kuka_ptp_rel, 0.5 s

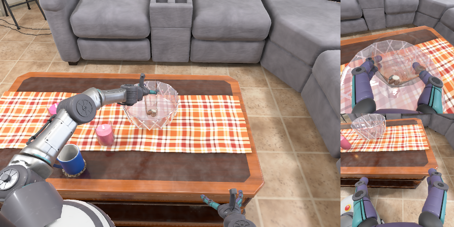R joints 123 49 35 113 7 0 4, 404 -118 193, 53 64 -56, 77 -64 0, 83, tips 0 -54 94, 8 53 94, -8 53 95. L joints 100 32 30 45 69 14 -11, 571 385 171, 80 29 -52, 35 -94 0, 50, tips 0 31 96, 8 -30 97, -8 -31 96. Torso joints 23. Camera 72 -245 870, 48 49 -73, 72 -69 1

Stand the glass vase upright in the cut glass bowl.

L: PTP_REL {A1 -0.20, A2 -0.16, A3 -0.07, A4 -0.41, A5 0.81, A6 -0.14, A7 -0.66}
L: GRIP(48.5)
L: SET_thumb({thumb_x 0.0, thumb_y 41.6, thumb_z 18.8})
L: SET_index({index_x 0.0, index_y -36.7, index_z 13.5})
L: SET_middle({middle_x 0.0, middle_y -37.7, middle_z 13.5})
